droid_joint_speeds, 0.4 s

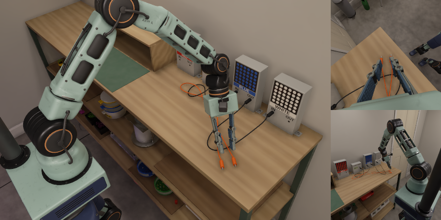R joints 0 41 -18 99 -18 47 113, 480 -227 88, -17 -39 -91, -91 41 0, 30. Torso joints 413. Base. Camera -42 -630 876, 42 59 -69, 76 -64 -8

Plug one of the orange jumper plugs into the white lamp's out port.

[0.02, 0.13, -0.06, -0.07, 0.20, 0.11, 0.33, 0.79, 0.001, 0.000, 0.000, 0.000]
